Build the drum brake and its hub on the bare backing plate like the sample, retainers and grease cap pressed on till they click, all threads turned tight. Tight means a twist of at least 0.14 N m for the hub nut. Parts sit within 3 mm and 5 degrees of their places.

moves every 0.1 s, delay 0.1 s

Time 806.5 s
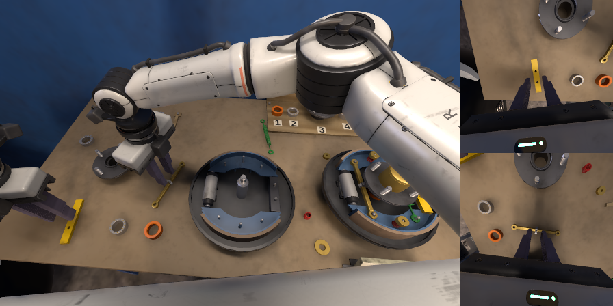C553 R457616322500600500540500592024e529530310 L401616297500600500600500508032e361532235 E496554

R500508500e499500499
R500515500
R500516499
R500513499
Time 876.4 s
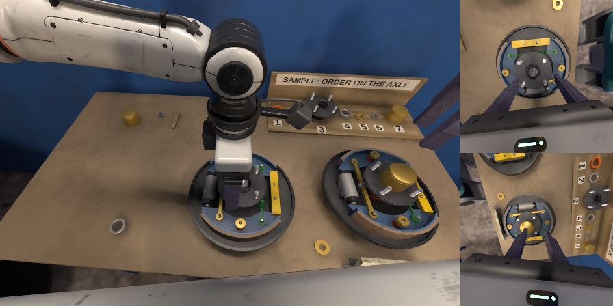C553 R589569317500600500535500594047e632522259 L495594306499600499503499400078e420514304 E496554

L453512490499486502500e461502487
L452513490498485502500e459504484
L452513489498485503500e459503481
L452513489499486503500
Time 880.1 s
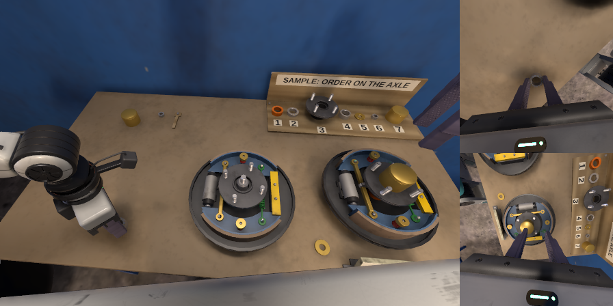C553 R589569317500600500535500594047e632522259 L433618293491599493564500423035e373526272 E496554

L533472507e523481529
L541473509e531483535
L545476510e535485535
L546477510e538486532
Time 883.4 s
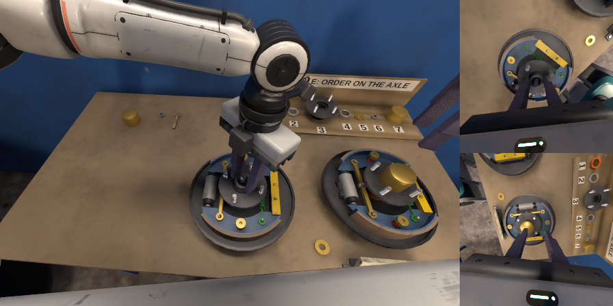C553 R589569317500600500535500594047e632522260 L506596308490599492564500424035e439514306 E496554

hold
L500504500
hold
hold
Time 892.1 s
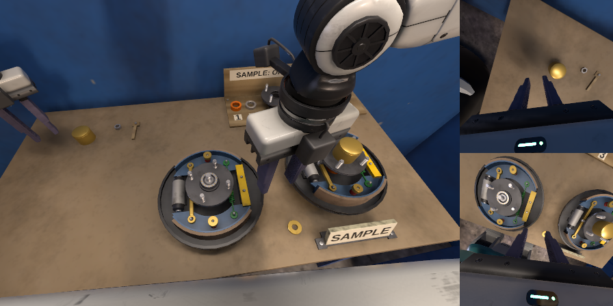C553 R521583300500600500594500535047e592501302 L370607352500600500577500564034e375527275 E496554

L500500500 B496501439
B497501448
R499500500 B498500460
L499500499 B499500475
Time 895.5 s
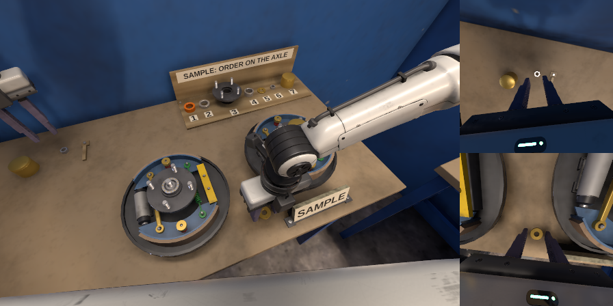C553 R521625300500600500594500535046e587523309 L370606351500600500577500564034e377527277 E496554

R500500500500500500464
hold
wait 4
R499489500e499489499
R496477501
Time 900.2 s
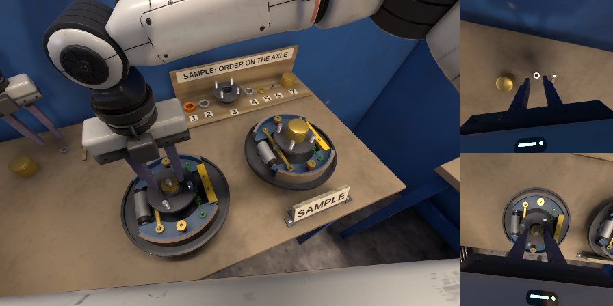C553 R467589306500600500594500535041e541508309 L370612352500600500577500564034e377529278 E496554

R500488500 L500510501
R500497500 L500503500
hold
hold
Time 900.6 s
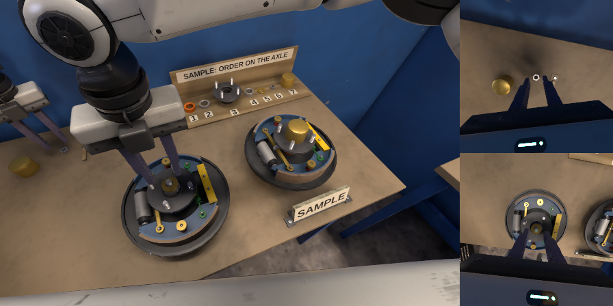C553 R467584306500600500594500535041e541505308 L370616352500600500577500564034e378531279 E496554

L500510499500497500500
R500500500 L500519499500495499500
L500521499500496499500
L500518500
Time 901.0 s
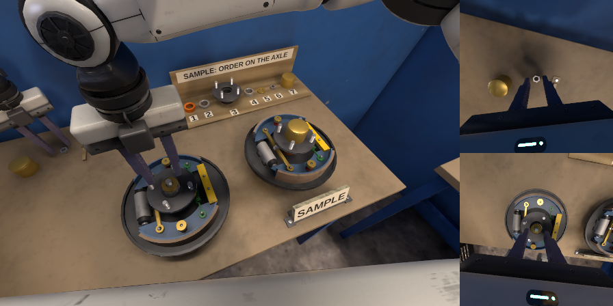C553 R467584306500600500594500535041e541505308 L370622351501600500574500568034e378534280 E496554

L500510500
L500503500
hold
L500500499500500501466
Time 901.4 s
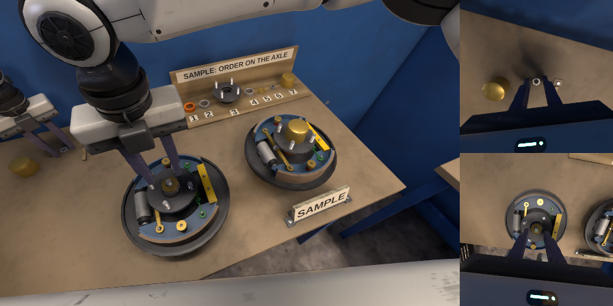C553 R467584306500600500594500535041e541505308 L370625351501600500573499568034e378535280 E496554

L500500500
hold
hold
hold
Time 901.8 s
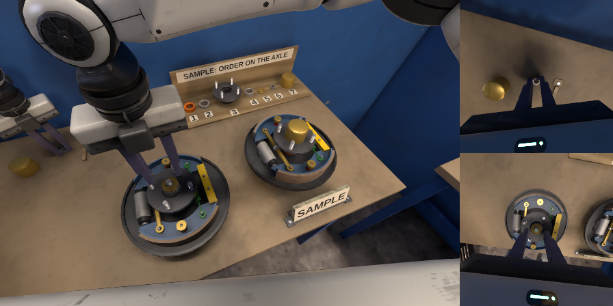C553 R467584306500600500594500535041e541505308 L370625351500600500573500568018e378535280 E496554

hold
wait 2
R512498501 L500489500
R525497502 L502478499
R536495504 L515473494e493483491
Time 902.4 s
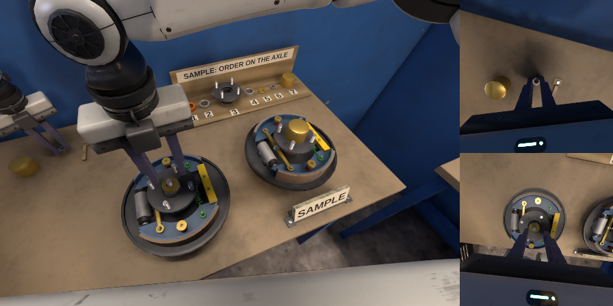C553 R473584306500600500594500535041e547504309 L371620351500600500574500568018e377533279 E496554

R543494505 L528475487499501500500e491481487
R548494505 L537479482e490485484
R550494505 L542483480500502499500e490489483
R551493506 L544484480500502499500e493490487
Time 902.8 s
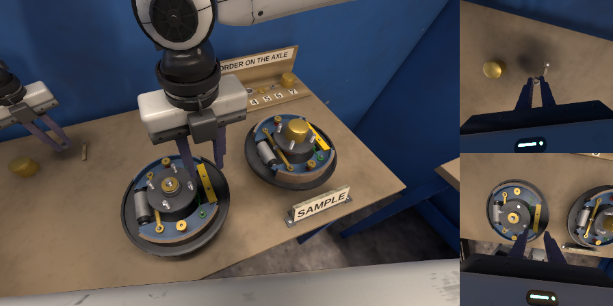C553 R493581308499600500594501535041e568502309 L386611344499600501575500566018e373526272 E496554

R551494506 L545484480499501499500
R551494506e548501486 L545484480499502499500
R551494506e548501482 L544485480
R551493505e547504479 L544485479499502499500
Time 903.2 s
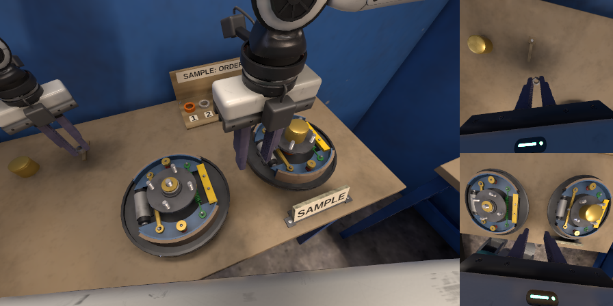C553 R516578311499600500594501535041e591503302 L405604335500600501576500565018e371522269 E496554

R551493505e545507476 L545484480
R551494505e543509473 L545484480499502500500
R551494505e540511471 L544485480
R551494506e538513469 L544485480500502499500
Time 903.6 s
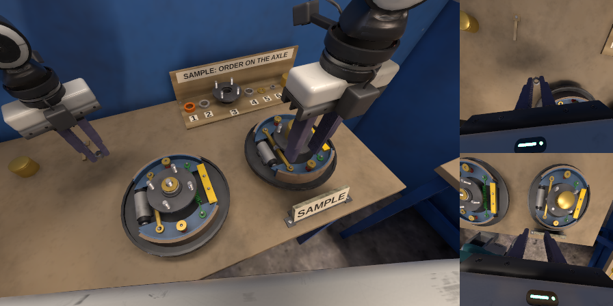C553 R539575312499600500594501535041e611508289 L425597326499600500578501563018e374518272 E496554

R551494506e533513468 L544484480500502499500
R551494506 L544484480
R551493506 L544485481499502500500
R550493506 L545486480
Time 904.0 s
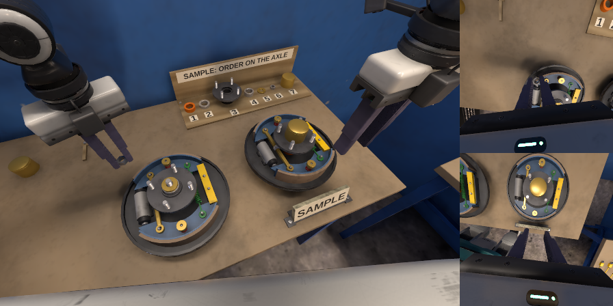C553 R559573314499600500594501535041e622513278 L442590318500600500579500561018e378514277 E496554

R549494506 L545487480500502499500e523484519
R547494506 L542491481e524484517
R542495504 L537496483500501499500
R533496504 L526503489
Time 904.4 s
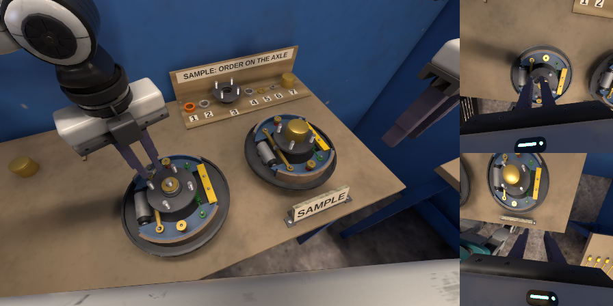C553 R580570316499600500594501535041e630520265 L461586309500600500581500559018e389507285 E496554

R522496503 L514508494499501499500
R511498502 L505507497
L501503499
hold
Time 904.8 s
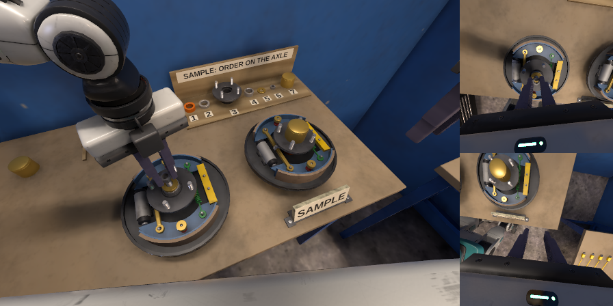C553 R588569317500600500594500535041e632523260 L467588306500600500581500558018e395507289 E496554

hold
R500500500 L500503500
L501506500
L501509500
L500509500
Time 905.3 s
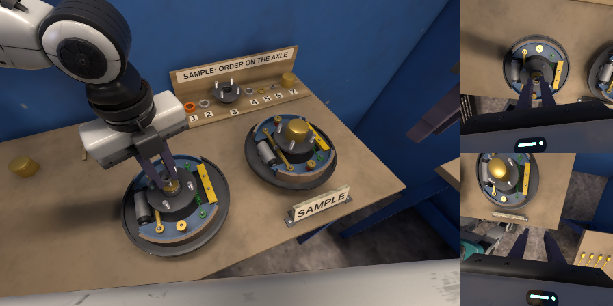C553 R588569317500600500594500535041e632523260 L467589306500600499581500558018e395508290 E496554

L500506500
L500502500
hold
hold
L500501500500519500500
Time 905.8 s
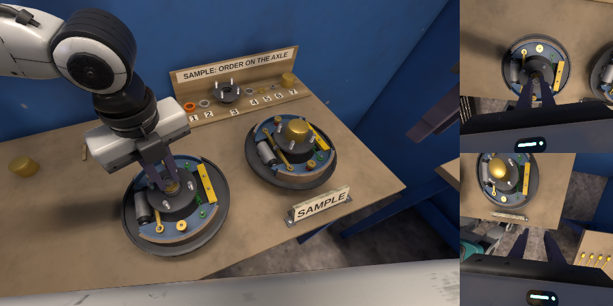C553 R588569317500600500594500535041e632523260 L467592306500600500582500558018e395509291 E496554

L500501500500540500500e499504501
L500501500500549500500
L500501500501552500500
L500501500500554500500e498505501
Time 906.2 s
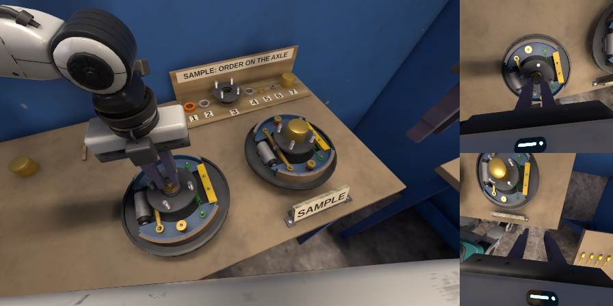C553 R588569317500600500594500535041e632523260 L467592306500600500600500503018e394512291 E496554

L500501500500555500500
L501501500500554500500
L501500500500554500500
L501500500500554500500e499505501
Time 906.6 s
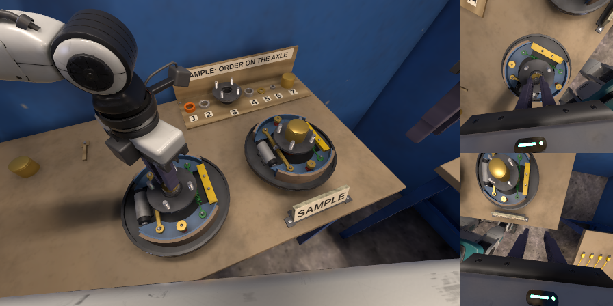C553 R588569317500600500594500535041e632523260 L467592306500600500570500429018e394515292 E496554

L501500500500554500500
L501500500500554500500
L501500500500554499500e498505500
L501500500500554499500
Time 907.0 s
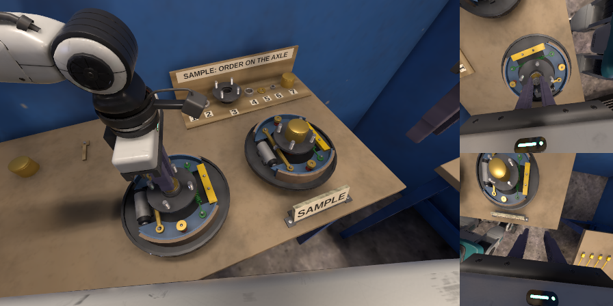C553 R588569317500600500594500535041e632523260 L467592306500600500495500400018e394517292 E496554

L501500499500554500500
L501500499500554500500e500504501
L501500499500554500500
L501500499500554500500
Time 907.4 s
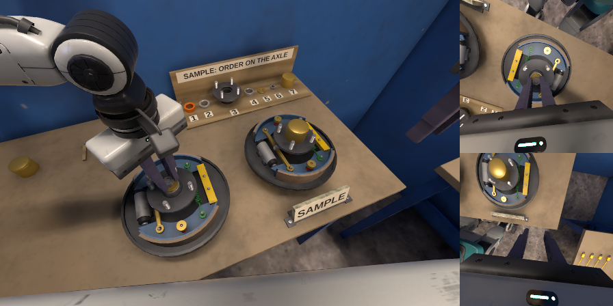C554 R588569317500600500594500535041e632523260 L467592306500600500430500429018e394519292 E496554

L501500499500554500500e498504500
L501500499500554500500
L501500499499554500500
L500500499499554500500e498504500
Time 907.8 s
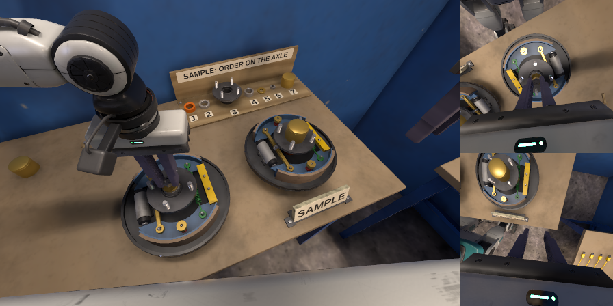C553 R588569317500600500594500535041e632523260 L467592306500600500400500504018e393521293 E496554

L500500499500553500500
L500500499500550500500
L500500499499545500510
L500500499499527500509
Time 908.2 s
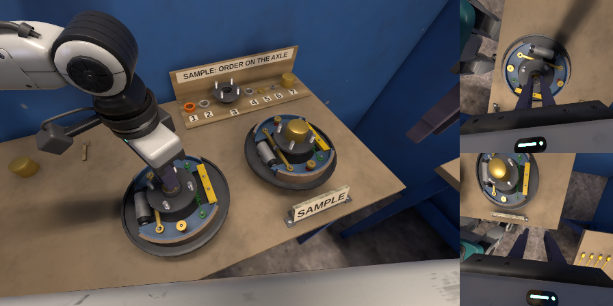C553 R588569317500600500594500535041e632523260 L467592306500600500440500580018e393524293 E496554

L500500499500509500500
hold
hold
hold
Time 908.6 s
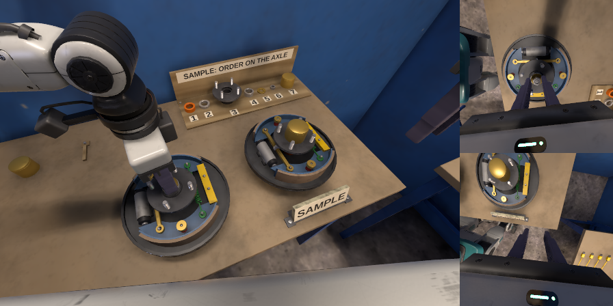C553 R588569317500600500594500535041e632523260 L467592306500600500454500589028e393524293 E496554

hold
hold
L499502500500492500500e499498499
L499504501500482500500
L500502501500474500500
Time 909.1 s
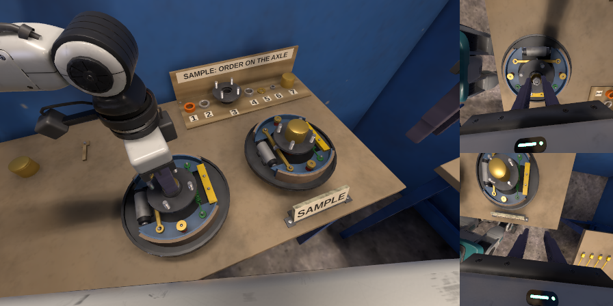C553 R588569317500600500594500535041e632523260 L467593306500600500446500584027e393524293 E496554

L500500500500467500500
L500500500500458500500e499495499
L500500500500450500500
L500500500500447500500
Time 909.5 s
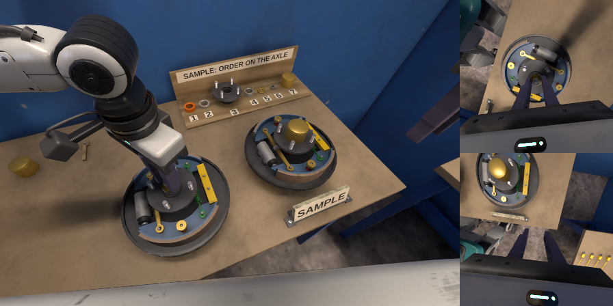C553 R588569317500600500594500535041e632523260 L467593306500600500414500550027e393523293 E496554

L500500500500446500500e499495499
L500500500500446500500
L501500500500446500500
L500500500500446500500e500494499
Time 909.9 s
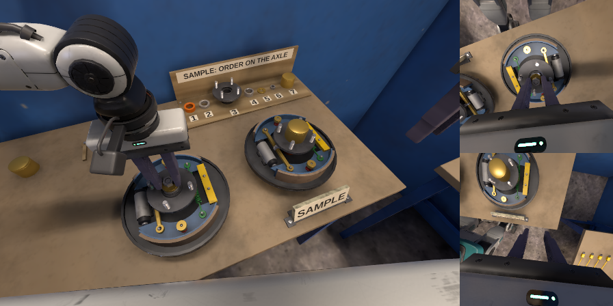C553 R588569317500600500594500535041e632523260 L467593306500600500404500471027e393521293 E496554

L500500500500447500500
L500500499500447500500
L500500500500446500500e500494499
L500500500500446500500
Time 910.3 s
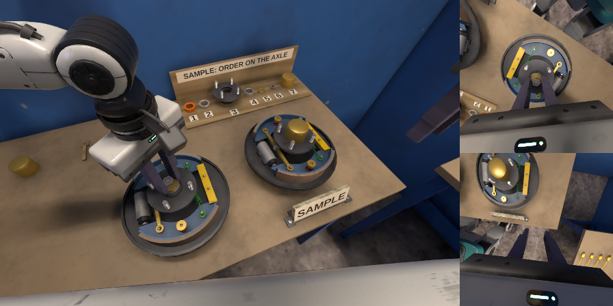C553 R588569317500600500594500535041e632523260 L467593306500600500456500410027e393519292 E496554

L500500500499446500500
L500500500499446500500e500494499
L500500500500446500500
L500500500500446500500
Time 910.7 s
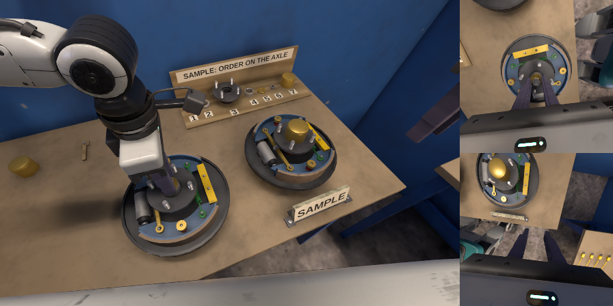C553 R588569317500600500594500535041e632523260 L467593306500600500537500407027e394516292 E496554

L500500500500447500500
L500500500500446500500e502492499
L500500500500446500500
L500500500500446500500
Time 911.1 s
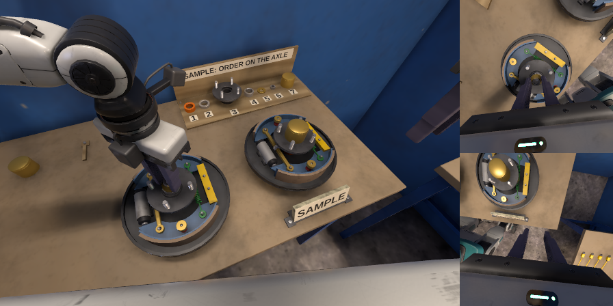C553 R588569317500600500594500535041e632523260 L467593306500600500597500475027e394513292 E496554

L500500500500446500500e501493499
L500500500500447500500
L500500500500448500500
L500500500500454500500e500493498
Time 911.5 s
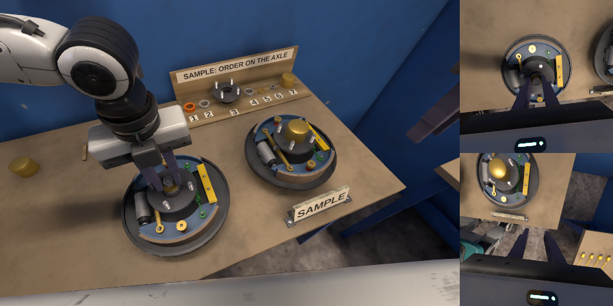C553 R588569317500600500594500535041e632523260 L467593306500600500585500553027e395511291 E496554

L500500500500464499500
L500500500500479500500
hold
hold
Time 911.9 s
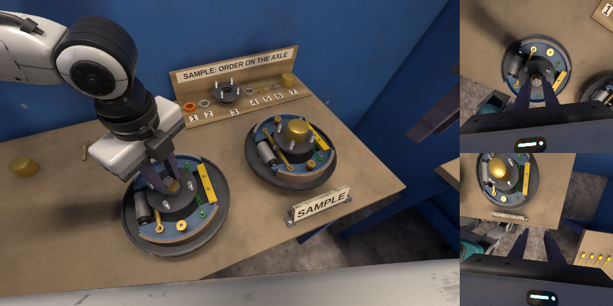C553 R588569317500600500594500535041e632523260 L467593306500600500553500585027e395509291 E496554

L500500500500501499473
hold
L500500500500500500500
hold
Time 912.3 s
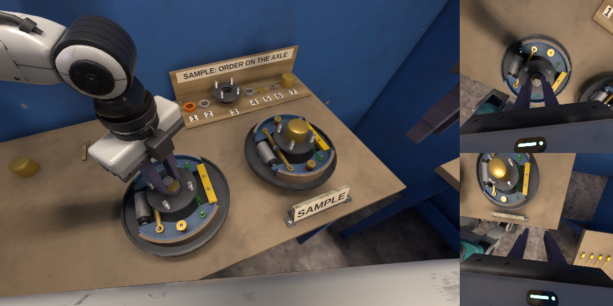C553 R588569317500600500594500535041e632523260 L467593306501600500553500585018e395509291 E496554

L500500500500503500500
L500500500500520500500
L500500499500539500500
L500500499500549500500e500504501
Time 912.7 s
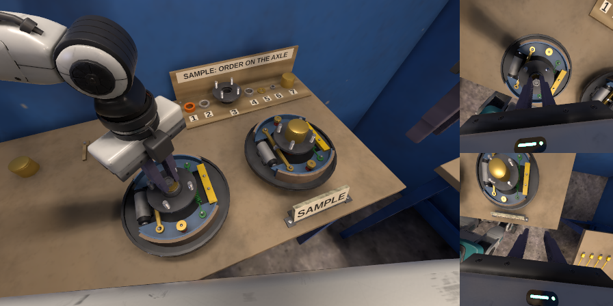C553 R588569317500600500594500535041e632523260 L467593306500600500570500571018e394511291 E496554

L500500499500552500500
L500500499500553500500
L500500499500554500500
L500499499500554500500e500504501
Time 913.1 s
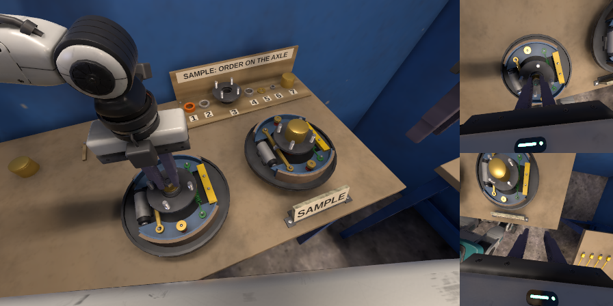C553 R588569317500600500594500535041e632523260 L467593306500600500600500510018e394513291 E496554

L499499499500554500500
L499499499500554500500
L499499499500554500500e501504501
L499499499500554500500
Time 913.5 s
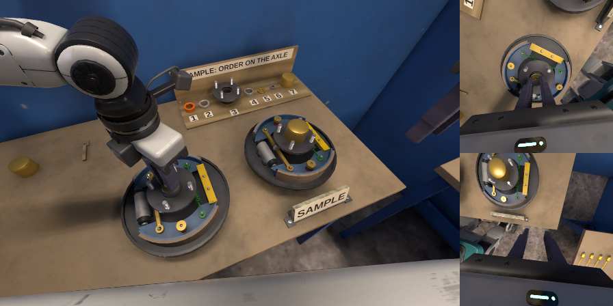C554 R588569317500600500594500535041e632523260 L467593306500600500574500433018e394516292 E496554

L499499499501554500500
L499499500500553500500e498504500
L499499500500553500500
L499499500501554500500
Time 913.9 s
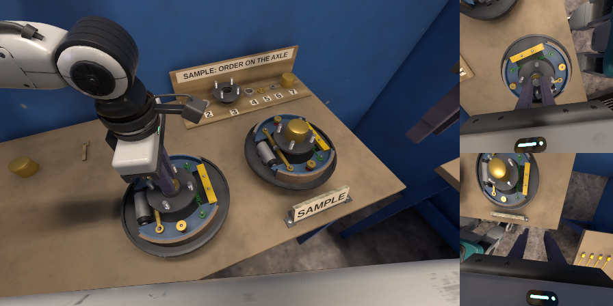C554 R588569317500600500594500535041e632523260 L467593306500600500501500400018e393518292 E496554

L499499500500554500500e499503500
L499499500500554500500
L499499500501554500500
L499499500501554500500e500502500
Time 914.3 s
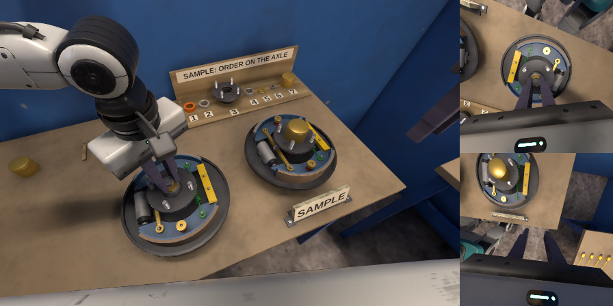C553 R588569317500600500594500535041e632523260 L467593306500600499420500439018e393521293 E496554

L499499500500554500500
L499499500500554500500
L499499501501553500500
L500499500500553500500e499501500
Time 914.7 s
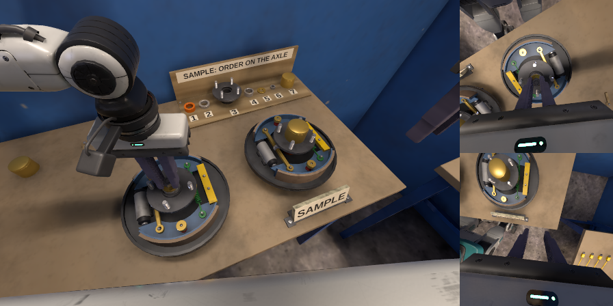C553 R588569317500600500594500535041e632523260 L467593306500600500400500508018e393522293 E496554

L500499500500553500500
L500498500500551500500
L500498500500546500510
L500498500500528499509e500498499
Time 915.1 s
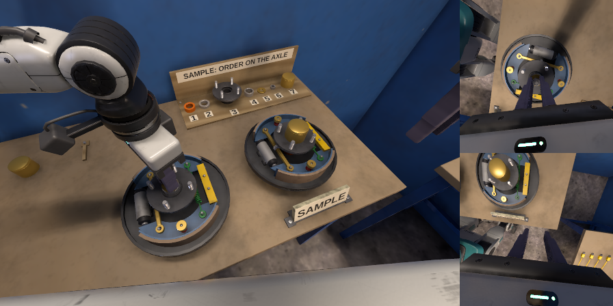C554 R588569317500600500594500535041e632523260 L467593306500600500443500582018e393524293 E496554

hold
L500498500500501500500
hold
hold
